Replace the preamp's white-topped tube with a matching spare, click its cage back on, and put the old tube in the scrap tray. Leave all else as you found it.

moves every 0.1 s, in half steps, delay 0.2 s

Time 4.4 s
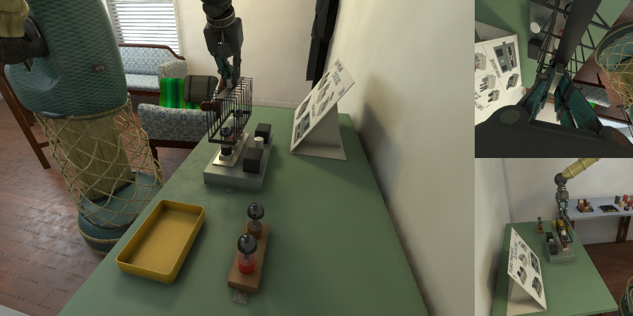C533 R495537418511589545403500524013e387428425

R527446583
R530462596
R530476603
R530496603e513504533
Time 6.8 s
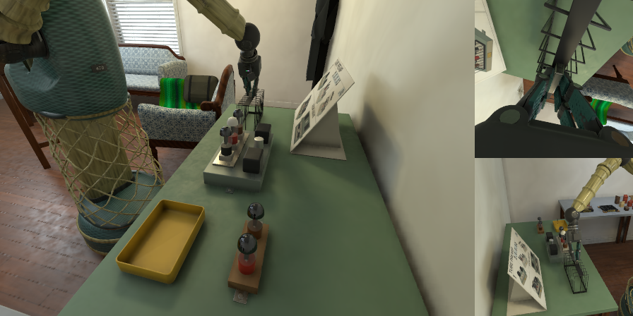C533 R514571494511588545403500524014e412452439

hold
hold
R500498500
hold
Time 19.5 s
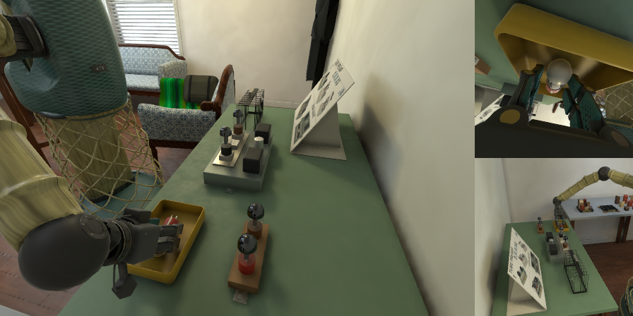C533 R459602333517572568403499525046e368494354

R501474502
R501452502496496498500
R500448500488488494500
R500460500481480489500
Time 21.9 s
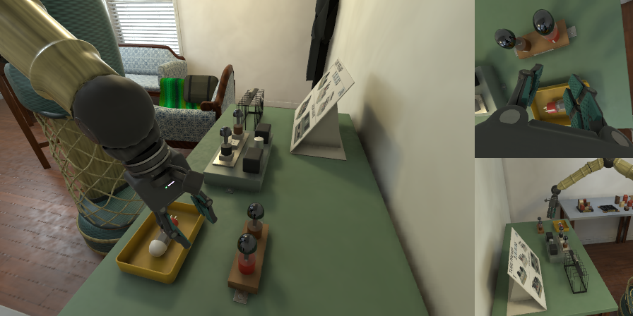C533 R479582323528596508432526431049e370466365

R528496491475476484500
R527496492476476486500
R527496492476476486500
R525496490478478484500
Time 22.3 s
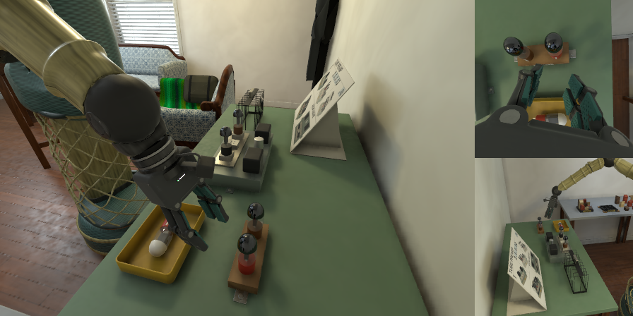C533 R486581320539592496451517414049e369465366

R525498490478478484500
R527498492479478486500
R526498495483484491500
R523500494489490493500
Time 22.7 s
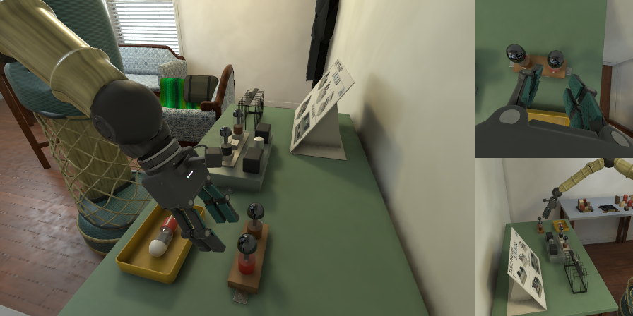C533 R491581318548587489466507406049e368466364

R515500496493494495500
hold
hold
hold
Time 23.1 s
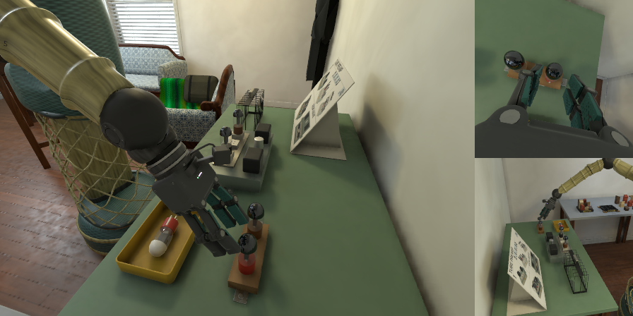C533 R495581317554583486475500403049e369469363

hold
hold
hold
R510510503
R520524502
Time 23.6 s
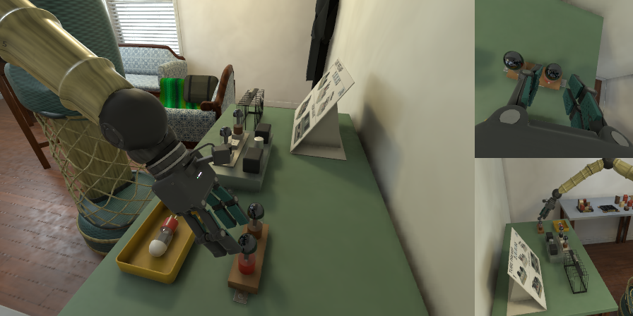C533 R495581316554583486475500403049e369469363

R524534501
R524538499
R525534496500500500500
R523534494
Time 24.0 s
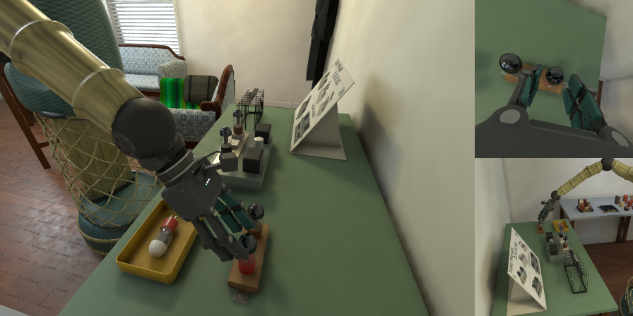C533 R499585317554583486475500403049e372473364

R520530497
R516522498
R507510499
R503502500
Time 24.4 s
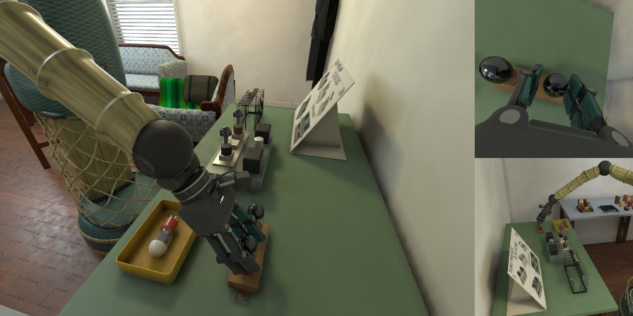C533 R504593316554583487476500403049e377482364

hold
R498500501500500500460
R498500501500500500460
R500498500500500500460
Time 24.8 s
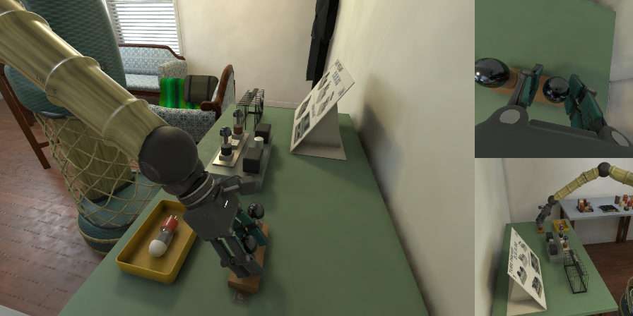C533 R505594315554583486475500403049e378484364

R500498500500500500466
hold
hold
hold
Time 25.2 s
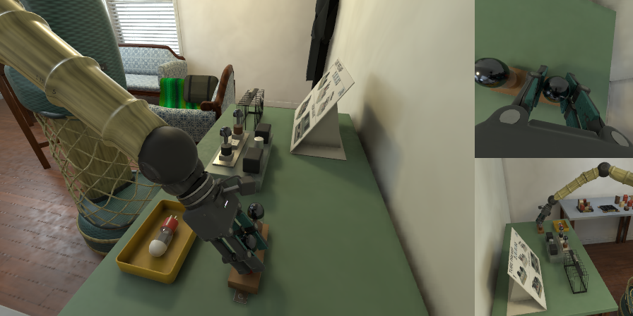C533 R505594315554583486475500403033e378484364

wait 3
R501498502
hold
hold
R498498501
hold
hold
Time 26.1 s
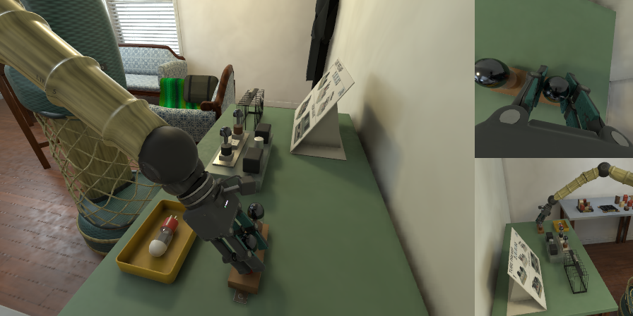C533 R505594315554583486475500403033e378484364

hold
Re505496506
Re511492511
R501490502
R501470502
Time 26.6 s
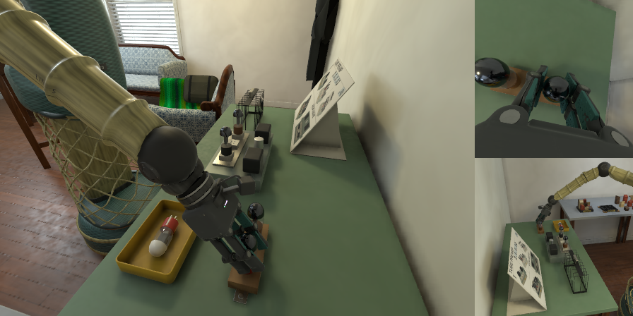C533 R505594315554583487475500403033e379483364

R498452504
R496438511
R491432525
R487424545
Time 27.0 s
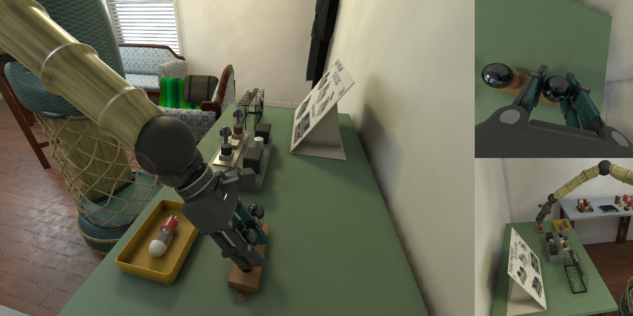C533 R505589316554583486475500403033e379479366

R485422562
R489426577
R493434585
R498444591
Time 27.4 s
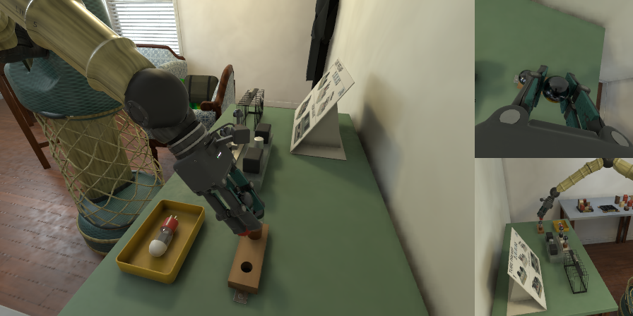C533 R502571326555583486475500403033e375458374

R500452594
R501458598
R502464600
R503472602
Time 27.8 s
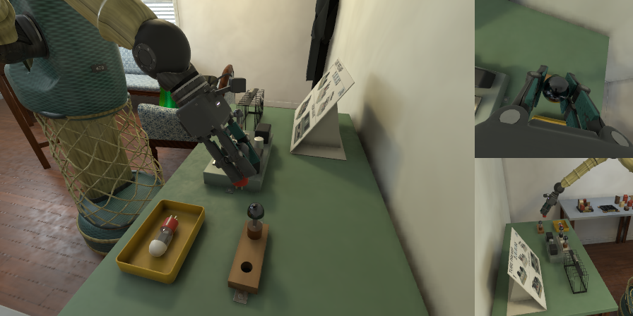C533 R501561343554583486475500403033e375446384

R503478604
R504484606
R504490606
R502498606
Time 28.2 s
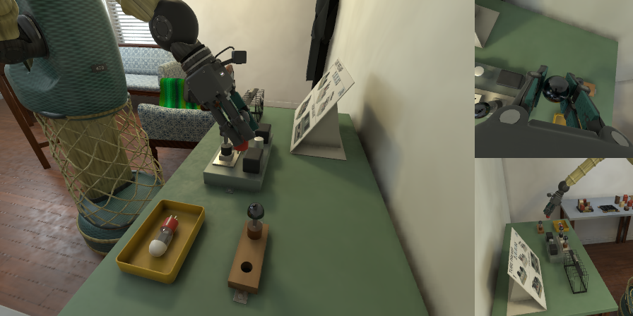C533 R502554365554583486475500403033e378434400

R499506605
R497514604
R493522602
R488532598
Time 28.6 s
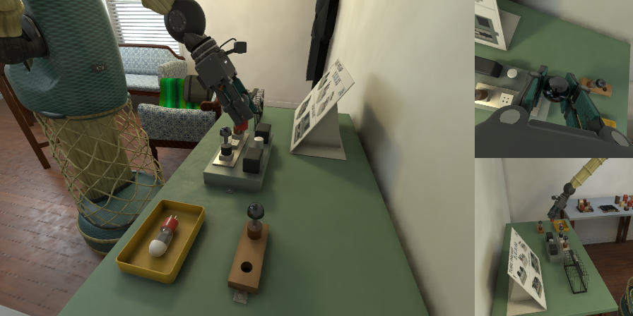C533 R503554388554583486475500403033e383427418

R482544590
R476556580
R474560561
R478558537
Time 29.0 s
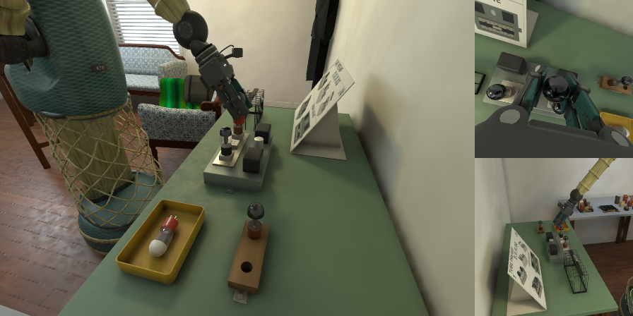C533 R500561409554583486475500403033e388425436

R487550515
R494540505
R498528501
R500512500
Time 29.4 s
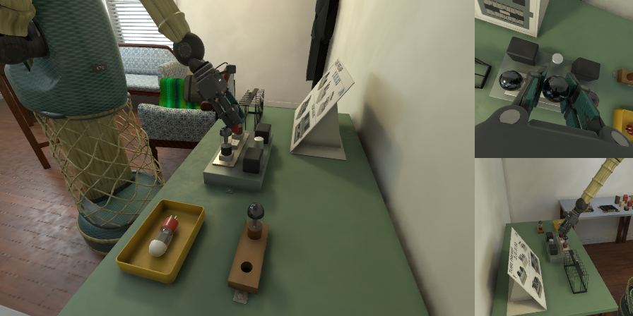C533 R496574418554583486475500403033e395430443

hold
hold
hold
hold
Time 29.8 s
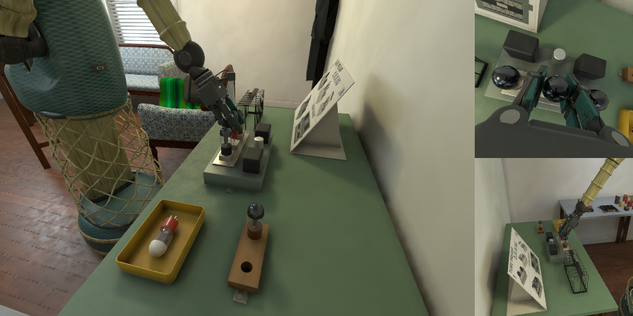C533 R496577418554583486475500403033e396431443

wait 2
R500508500
R500516500498500501500
R500520500
R501520502
R500522500
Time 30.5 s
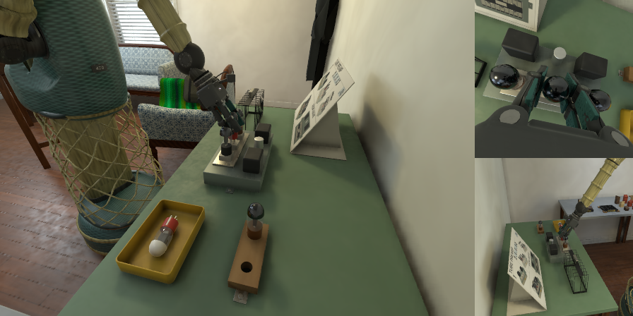C533 R496579418554583486476499403033e398432444

R500522500
R500520500
R501522502
hold
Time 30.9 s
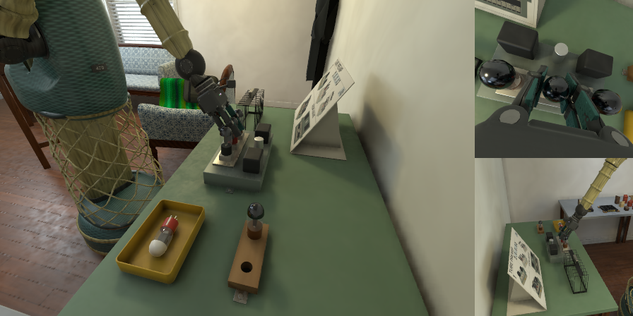C533 R496582418554583486476500403033e400434444

hold
R501514502
R501506502
R501498502
R501494502
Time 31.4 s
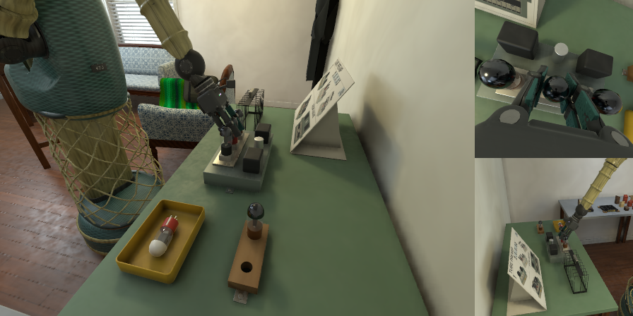C533 R496582418554583486475500403033e400434444

R501492502
hold
hold
R501496502501500502516
R501498502
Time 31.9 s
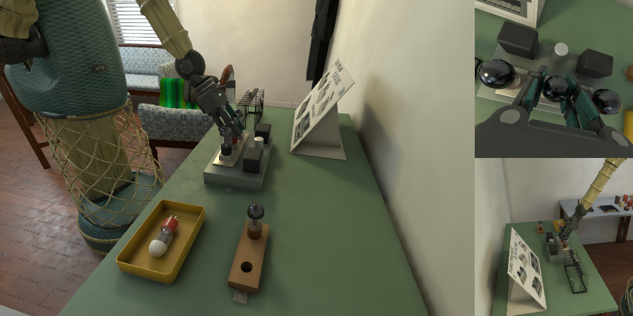C533 R496582418554583486475500403033e399434444

hold
hold
hold
hold
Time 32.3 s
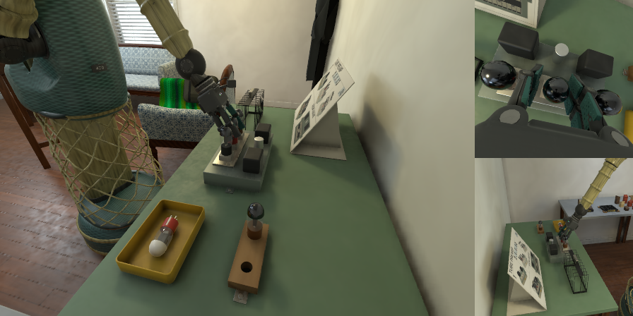C533 R496582418553583487476500403049e399434443

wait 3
R496478501
R490456503500502500500
R478440507505508503500
R470436513511516507500
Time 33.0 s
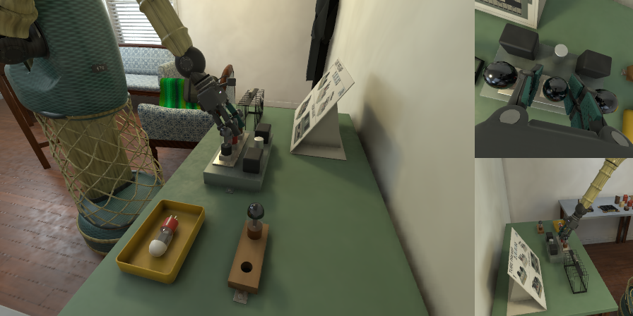C533 R496579418553584486475500403049e398433443

R472440519516522510500
R478452530520526512493
R486460541523528513500
R494466548524530514500e481484508
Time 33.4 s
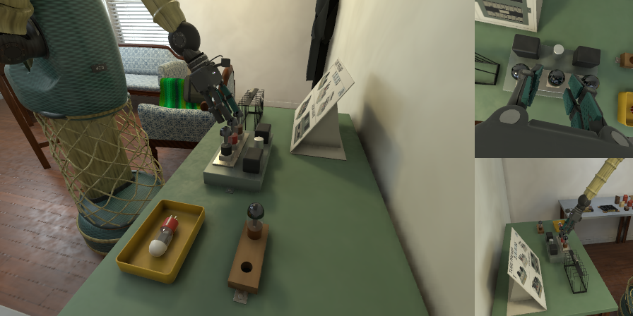C533 R490566421547587487463507407049e389423446

R499472554521530514500e488490504
R505480555521528514500e496496501
R510484558521528514500e503502498
R514488560521528514500e508508491
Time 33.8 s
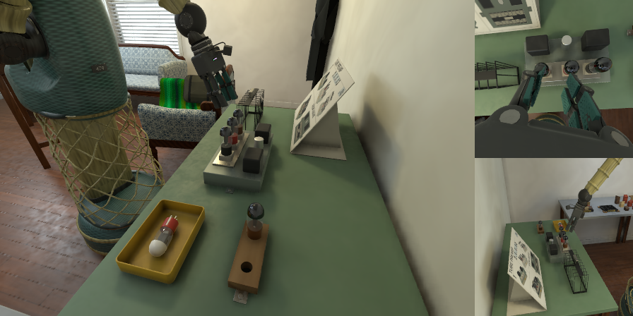C533 R489560432536593492442516420042e385419449

R516492559523528513500e513512487
R517496558523528513500e515516490
R519498556523528513500e519520482
R520498558521528514500e521520481
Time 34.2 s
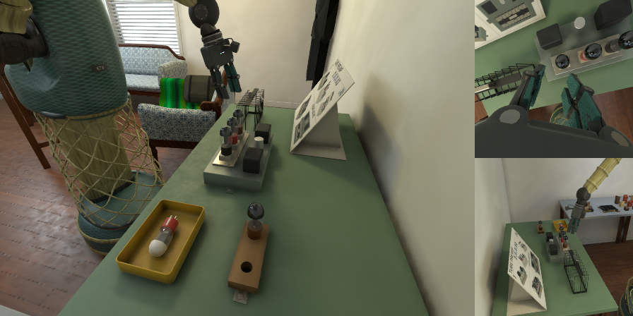C533 R492557444527596501425521437042e386420448

R522500557521530514500e523522490
R522502557521528511500e523524500
R522502557521528511500e525524503
R523504558523528513500e526526487
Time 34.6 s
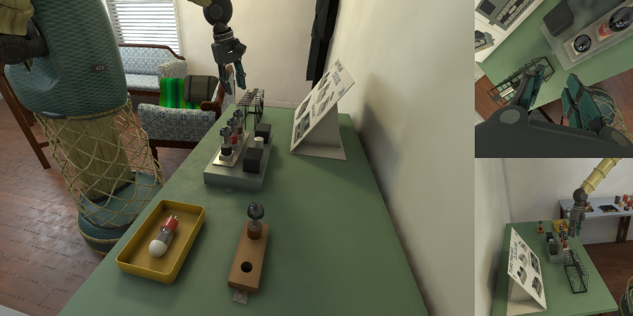C533 R496557457518598511411521459042e391425446

R524506557523528513500e526532475
R526506553521528511500e526532482
R525506554521528511500e526530495
R523506556520528512500e527530499
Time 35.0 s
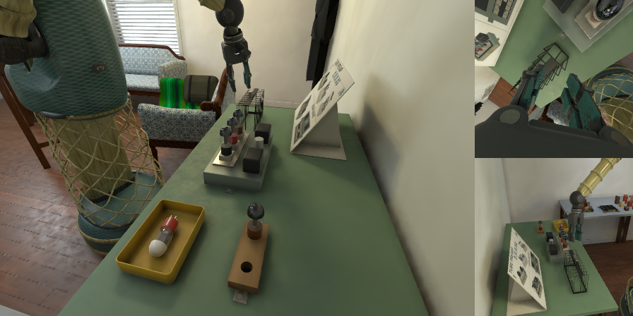C533 R502558469513596523403517482042e396431445

R525508554521528514500e527532492
R526508553523528513500e526536475
R526510553521528511500e526538477
R525510551520526510500e522534493
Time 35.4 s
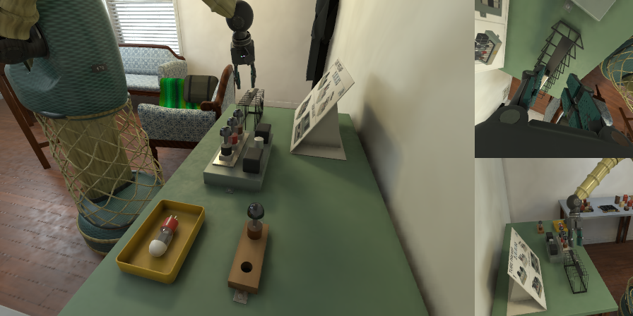C533 R507560481510593535401508505042e402437444

R524508550513520507500e521526504
R519508544508512504500e518522501
R511506524e510514497
R503502508e502506496
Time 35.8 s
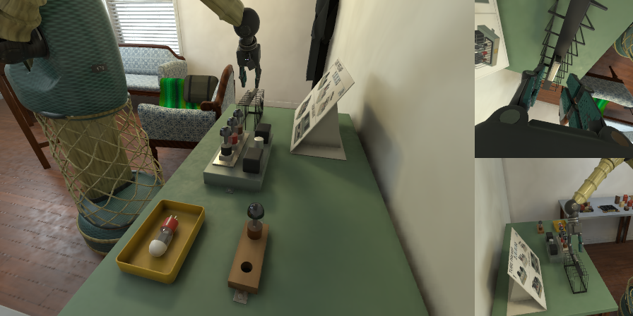C533 R513562492510589544403500523042e407444443

hold
hold
hold
hold
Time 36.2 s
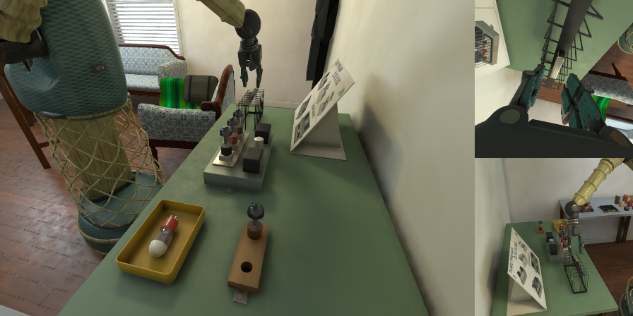C533 R514562494511588545403500524042e409446442

hold
hold
hold
R499502498
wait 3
R498518501
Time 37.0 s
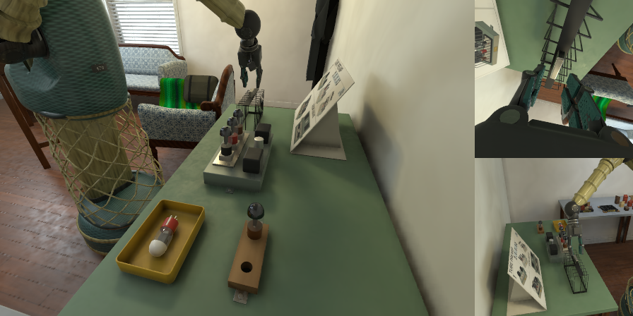C533 R514562494511588545403500524042e409446442

R500538500
R500546500
R500538497
R499522498
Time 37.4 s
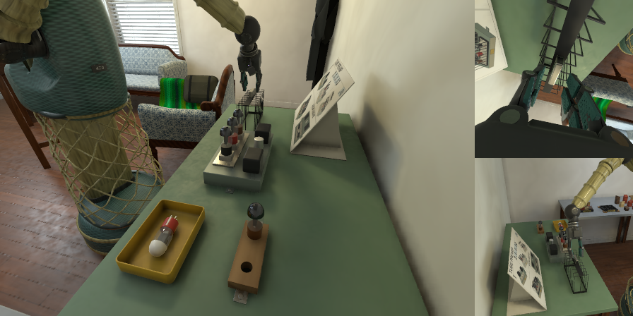C533 R513568494511588545403500524042e410448442

hold
hold
R498498501500500500460
R498498501500500500460
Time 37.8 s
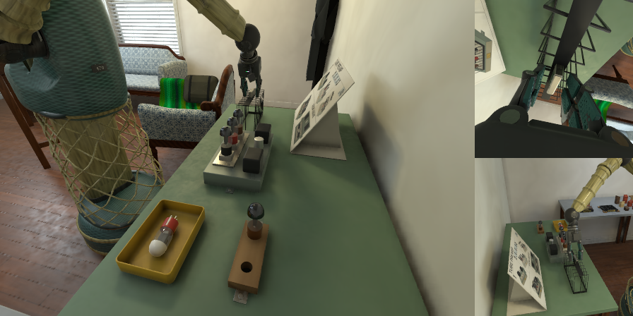C533 R513572493511588546403500524042e412451441

R500498500500500500460
R500500500500500500471
hold
R500500500
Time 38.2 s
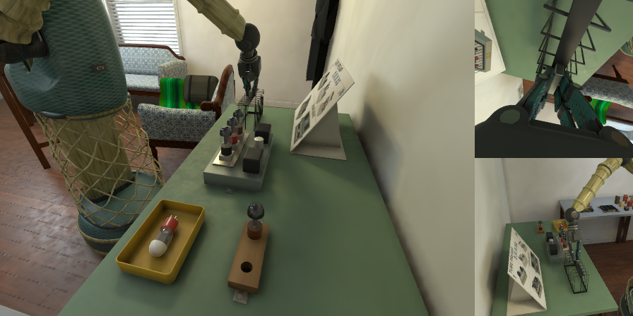C533 R513572494511588546403500524013e412451441

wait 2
R500474500
R499448496
R499420483
R497406470
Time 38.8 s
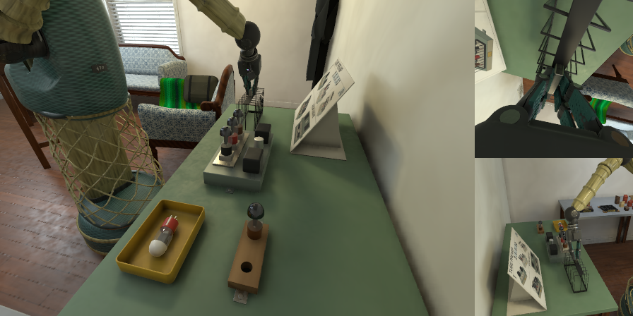C533 R514568493511588546403500524013e411450441

R495400455
R494404447e461458470
R492410438
R490416429
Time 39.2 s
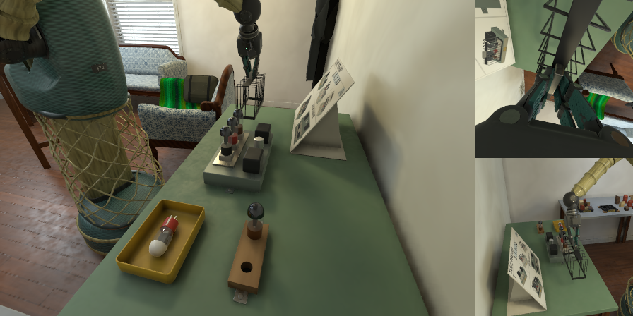C533 R513549486511589545403500524013e404440440

R487424421
R483432417
R481442411
R479452405
